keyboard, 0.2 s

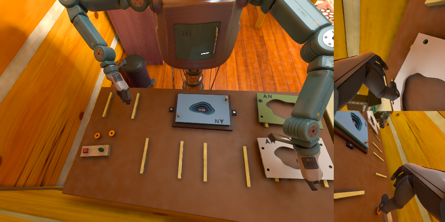R -277 584 361, -15 89 -44, 64 -25 -73, 32, tips 16 14 109, 16 80 109, 6 44 74. L 451 662 45, 52 85 -7, 4 6 100, 26, tips 16 -18 106, 16 -75 107, 6 -44 74. Base. Camera 722, -11 89 45, 99 12 0

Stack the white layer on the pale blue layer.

L> d2 f6 s3
